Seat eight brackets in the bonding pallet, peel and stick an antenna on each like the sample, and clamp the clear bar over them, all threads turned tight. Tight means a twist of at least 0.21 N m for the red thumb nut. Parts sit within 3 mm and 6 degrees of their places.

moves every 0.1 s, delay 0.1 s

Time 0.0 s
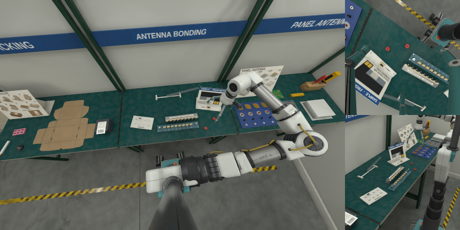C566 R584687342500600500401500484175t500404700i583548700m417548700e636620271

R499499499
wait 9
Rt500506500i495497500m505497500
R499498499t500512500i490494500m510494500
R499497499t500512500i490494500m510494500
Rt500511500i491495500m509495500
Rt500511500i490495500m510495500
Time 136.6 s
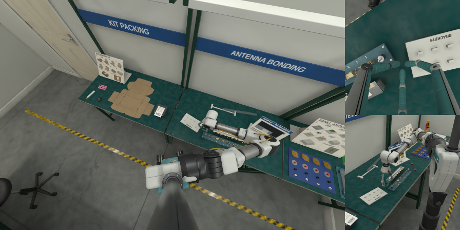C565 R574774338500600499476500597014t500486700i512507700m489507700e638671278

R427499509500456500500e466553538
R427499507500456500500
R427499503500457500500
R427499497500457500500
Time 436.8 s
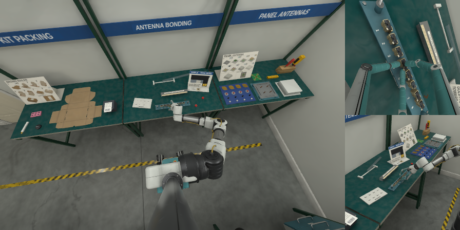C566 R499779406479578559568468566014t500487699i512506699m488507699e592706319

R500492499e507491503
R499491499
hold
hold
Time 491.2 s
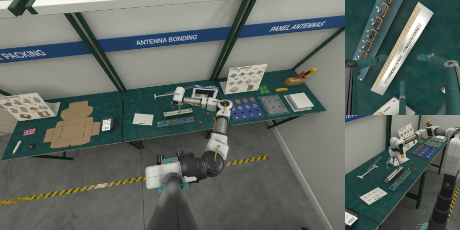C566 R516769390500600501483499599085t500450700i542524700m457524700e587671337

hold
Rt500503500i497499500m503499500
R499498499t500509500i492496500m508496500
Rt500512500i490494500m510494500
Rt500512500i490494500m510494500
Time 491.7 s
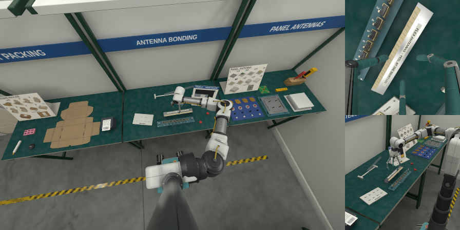C566 R516769390500600500483500599078t500454700i539523700m461523700e587671337

Rt500505499i493496499m507496499
Rt500517496i478487494m522487494
Rt500503499i497498499m503498499
Rt500498501i504502501m496502501
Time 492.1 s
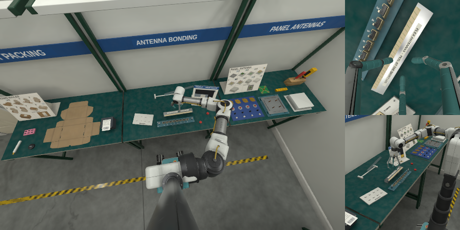C566 R516769390500600500483500599046t500469698i525514698m475514698e587671337

hold
B501500501
B506500509
B515499525
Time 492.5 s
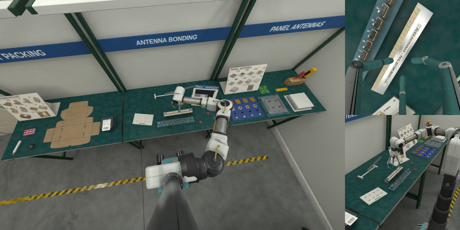C566 R516769390500600500483500599052t500467699i528516699m472516699e587671337

B526499543
B535499557
B541500565
B543500568
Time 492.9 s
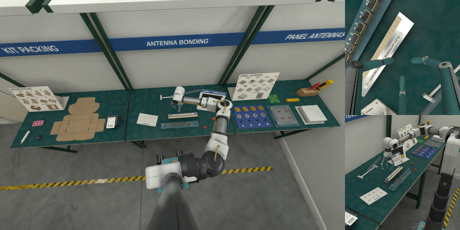C565 R515769390500600500483500599053t500467699i528516699m472516699e586671338

B542500566
B537499559
B528499546
B517499529
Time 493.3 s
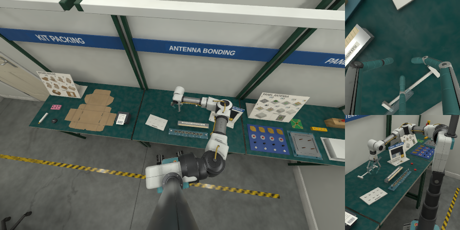C566 R515769389500600500483500599053t500467699i528516699m472516699e587671336

hold
hold
hold
hold
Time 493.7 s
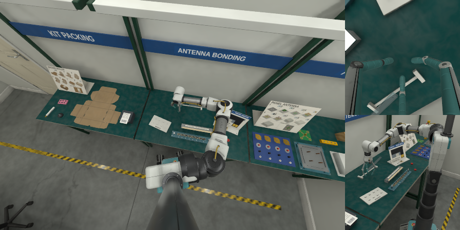C566 R516769389500600500483500599053t500467699i528516699m472516699e588671337

hold
hold
hold
R513499502500501500500
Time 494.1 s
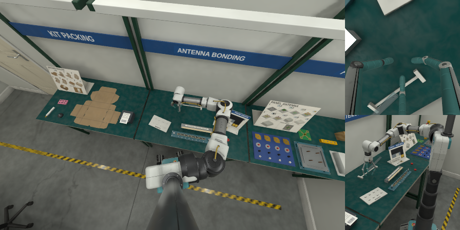C566 R516769389500600500483500599053t500467699i528516699m472516699e587671337

R529500506
R548501511500503501500
R560501514500503502500
R567501516500504502500e535494481
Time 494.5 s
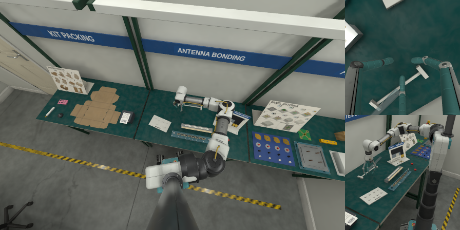C566 R523769391500600500484500599053t500467699i528516699m472516699e592671335

R570501517500504502500
R571501517500504501500
R571501517500504501500
R571501516500503501500
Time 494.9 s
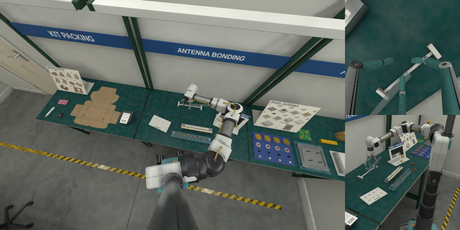C566 R544770397497600500488500599053t500467699i528516699m472516699e602669329

R571501516500503501500e520497484
R572501516501504501500e517497487
R571501517501504501500e512498490
R570501517500504501500e507500493
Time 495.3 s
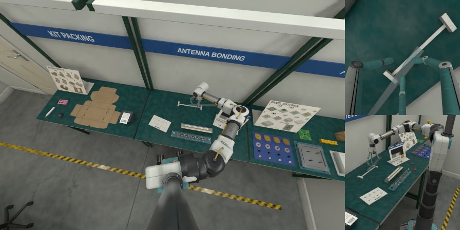C566 R566771402496600500492500600053t500467699i528516699m472516699e609668324

R568501516500504501500
R556505513500503501500
R542508509
R525508504
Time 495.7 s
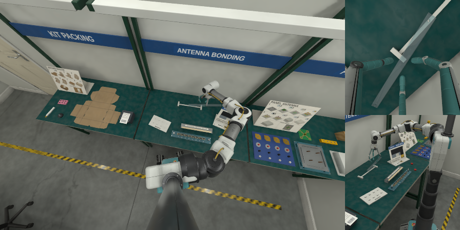C566 R587772408494600500496500600053t500467699i528516699m472516699e611669322

hold
hold
hold
hold
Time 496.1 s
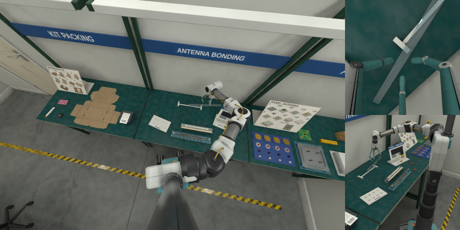C566 R593774409494600500497500600053t500467699i528516699m472516699e610670322

R499506500500501500500
R499513500
R499518500
R499519499
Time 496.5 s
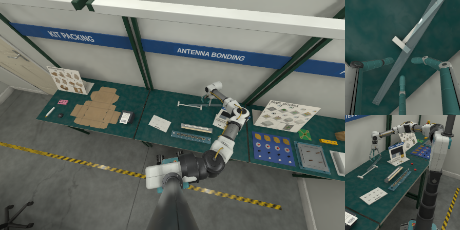C566 R593777410494600500498500600053t500467699i528516699m472516699e609671323

R499515499
R499511499
R499506499
R499503498
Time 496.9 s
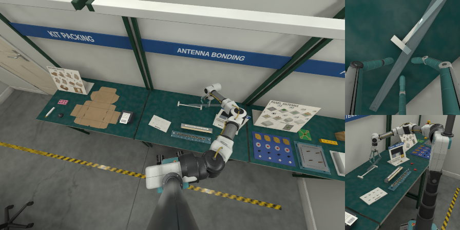C566 R593782410494600500498500600053t500467699i528516699m472516699e607674324

hold
Rt500502500i498499500m502499500
Rt500508500i493496500m506496500
Rt500511500i490495500m510495500
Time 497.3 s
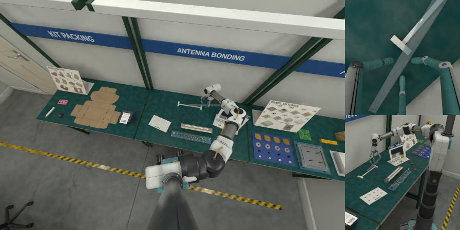C566 R593783410494600500498500600050t500468699i527516699m473516699e606674324

Rt500511500i490495500m510495500
Rt500502499i497498499m503499499
Rt500505498i495496498m505496498
Rt500506497i494495497m506495497
Rt500509498i493494498m507494498
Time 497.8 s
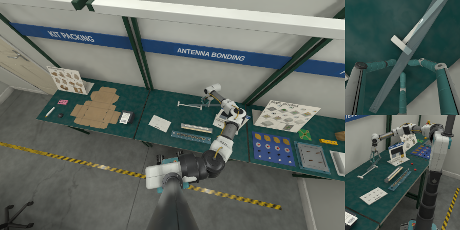C566 R593783410494600500498500600033t500476699i519512699m481512698e607675324

R499497499
R499495499i496494499m504494499
R499493499m503494499
R499489498i497493498
